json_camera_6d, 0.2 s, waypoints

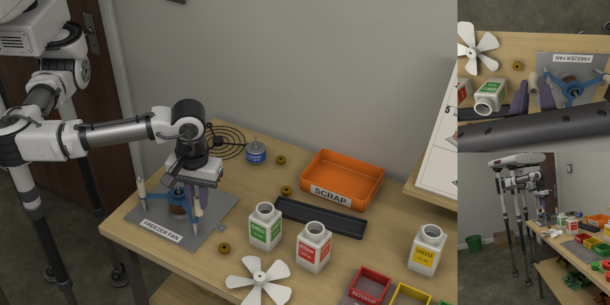R -68 108 1189, 4 76 65, -95 -17 26, 17. Base. Camera 998, -5 -76 -64
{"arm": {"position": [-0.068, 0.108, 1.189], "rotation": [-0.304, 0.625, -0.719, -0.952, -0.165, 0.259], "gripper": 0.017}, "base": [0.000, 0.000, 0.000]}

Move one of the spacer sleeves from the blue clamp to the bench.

{"arm": {"position": [-0.055, 0.153, 1.196], "rotation": [-0.083, 0.638, -0.766, -0.995, -0.016, 0.095], "gripper": 0.011}, "base": [0.000, 0.000, 0.000]}
